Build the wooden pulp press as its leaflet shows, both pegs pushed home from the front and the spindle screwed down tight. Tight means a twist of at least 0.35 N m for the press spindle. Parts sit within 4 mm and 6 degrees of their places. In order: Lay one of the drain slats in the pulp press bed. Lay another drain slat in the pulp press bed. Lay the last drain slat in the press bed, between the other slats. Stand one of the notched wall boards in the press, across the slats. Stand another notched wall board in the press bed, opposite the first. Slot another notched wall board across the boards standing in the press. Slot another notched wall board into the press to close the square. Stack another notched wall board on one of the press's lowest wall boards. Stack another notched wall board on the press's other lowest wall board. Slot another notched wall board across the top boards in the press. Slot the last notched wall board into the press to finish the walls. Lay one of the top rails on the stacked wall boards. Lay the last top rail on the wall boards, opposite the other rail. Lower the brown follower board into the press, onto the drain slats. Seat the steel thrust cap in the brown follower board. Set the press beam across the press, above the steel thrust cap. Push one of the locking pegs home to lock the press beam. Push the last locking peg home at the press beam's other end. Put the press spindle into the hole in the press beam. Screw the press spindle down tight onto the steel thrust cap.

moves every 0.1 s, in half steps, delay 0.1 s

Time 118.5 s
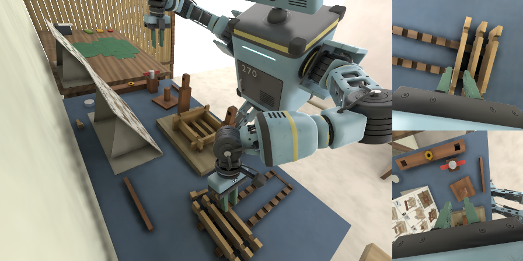C540 R459573485500600500580500560028e484537556 L538634317519595475420501440026e598552331

L497524500
L500508500
hold
hold
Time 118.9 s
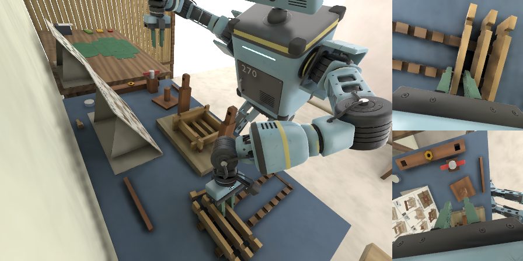C540 R459573485500600500580501560028e484537556 L538639317519595475420500440026e598554331

L500498500500500500474
hold
hold
hold
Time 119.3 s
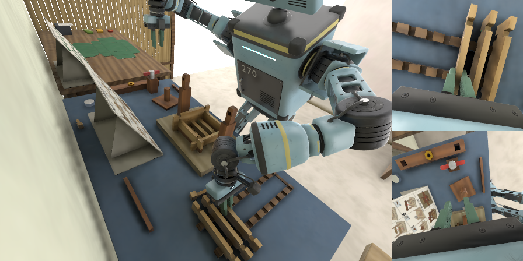C540 R459573485500600500580501560028e484537556 L538639317519595475420500440011e598554331

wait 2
L499464502e507474498
L500426507e514458495
L500404517e517448498
L499396524
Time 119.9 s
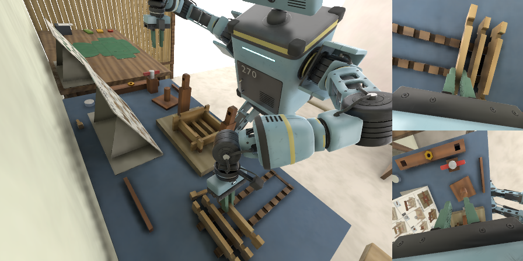C540 R459573485500600500580500560028e484538556 L538628318518595475420500440011e600546330

L499394532
L500398537
L500398540500500500500e508446509
L500398543
